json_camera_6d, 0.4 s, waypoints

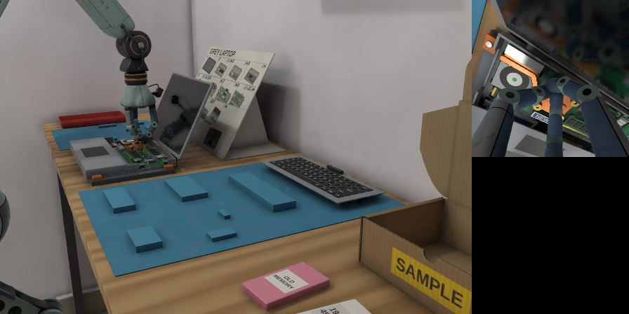R -264 -53 1286, 1 96 28, 49 24 -84, 1, tips 0 -5 143, 11 -5 144, 6 6 139. Base. Camera 345, -2 -96 -28
{"arm": {"position": [-0.264, -0.053, 1.286], "rotation": [0.871, -0.149, 0.467, 0.490, 0.239, -0.838], "gripper": 0.001, "thumb": [0.000, -0.005, 0.143], "index": [0.011, -0.005, 0.144], "middle": [0.006, 0.006, 0.139]}, "base": [0.000, 0.000, 0.000]}

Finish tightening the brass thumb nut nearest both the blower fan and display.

{"arm": {"position": [-0.260, -0.057, 1.284], "rotation": [0.651, -0.216, 0.728, 0.759, 0.167, -0.629], "gripper": 0.016, "thumb": [0.000, -0.016, 0.146], "index": [0.015, 0.006, 0.147], "middle": [-0.014, 0.010, 0.147]}, "base": [0.000, 0.000, 0.000]}
